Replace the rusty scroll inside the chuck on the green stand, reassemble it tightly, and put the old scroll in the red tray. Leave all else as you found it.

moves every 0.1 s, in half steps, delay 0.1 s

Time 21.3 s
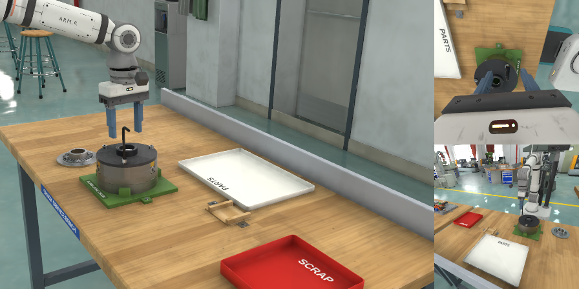C520 R445599534500600500426500433057e367520487

R500500500500500500460
R500500500500500500460
R500500500500500500466
hold
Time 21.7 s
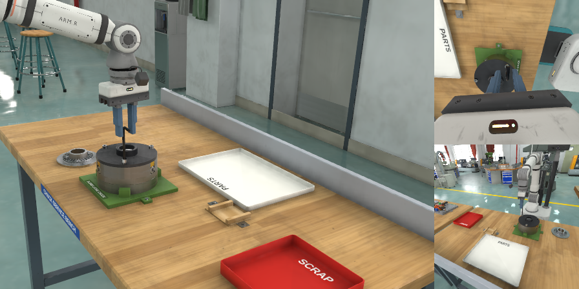C520 R445599534500600500426500432021e367520487

hold
hold
hold
hold
R504500502501462502500
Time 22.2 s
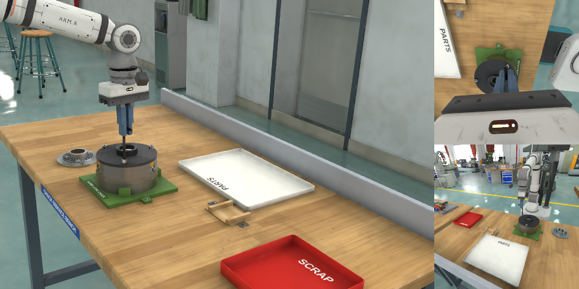C520 R445599534500600500426500432005e367520487

R507496505501428502500
R505486503501442502500
R504476505500472500500
R506480516500466500500
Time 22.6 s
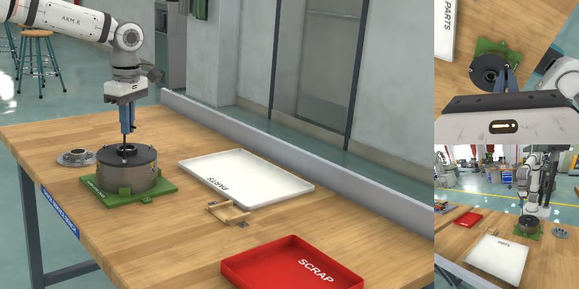C520 R446597535499600501454500411005e368520487

R511490530500442500500
R514498543500420500500
R517498549499408498500
R516500552499404498500
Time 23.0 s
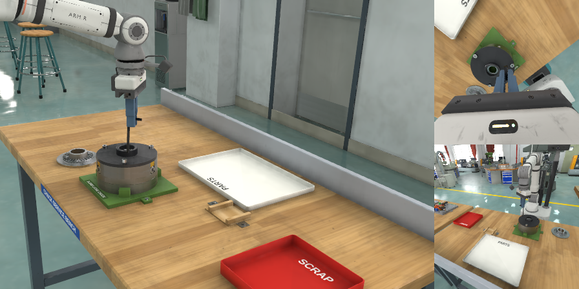C520 R448595542499600500498500400005e371521490

R516500552500404500500
R518500551500402500500
R518500551502402499500
R518500551502402499500
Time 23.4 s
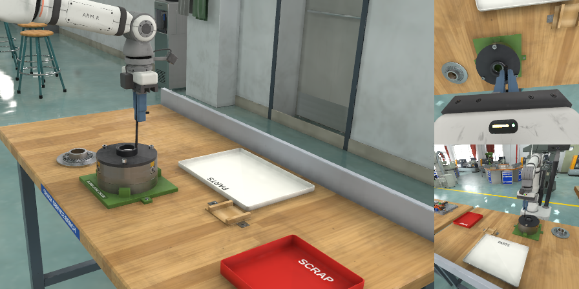C520 R452595553500600499563500422005e378523497

R517498549500404500500
R517500549500406500500
R514502546500414500500
R509508535500434500500
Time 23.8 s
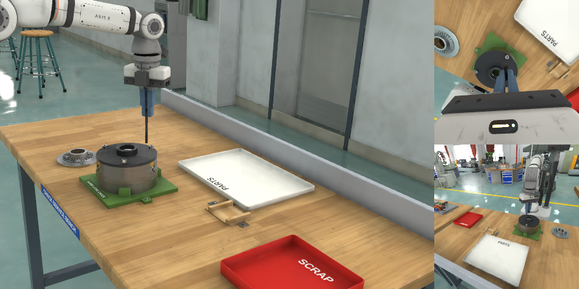C520 R455595563500600500598500480005e383527503

R507514523500456500500
R505512509501478502500
R501504502
hold
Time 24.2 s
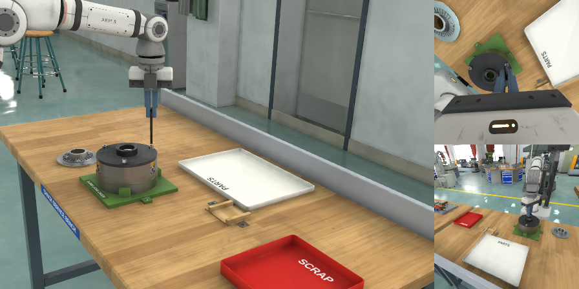C520 R456597567499600500600501508005e387529507

hold
R500502500
R500504500
R500506500
R500506500500498500500
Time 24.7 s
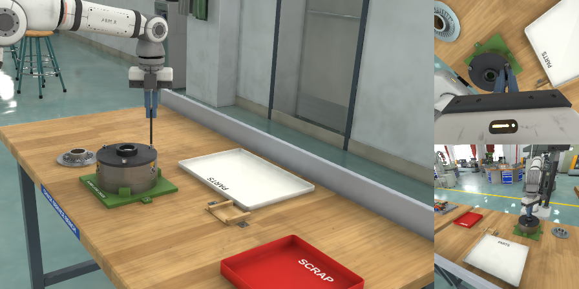C520 R456598567499600500600501507005e387529507

R500504500500490500500
R500504500500486500500
R500502500500506500500
R501502502500524500500
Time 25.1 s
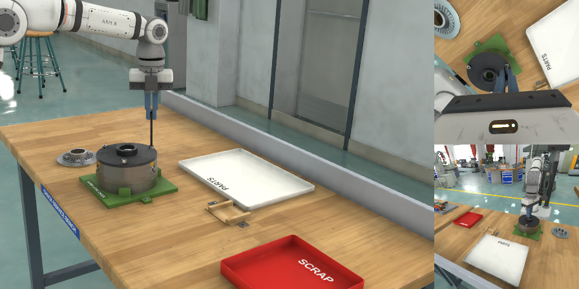C520 R456599567499600500599501513005e387529507

R500502503500506500500
R498502504500480500500
R498502504502494499500
R503502503502520499500
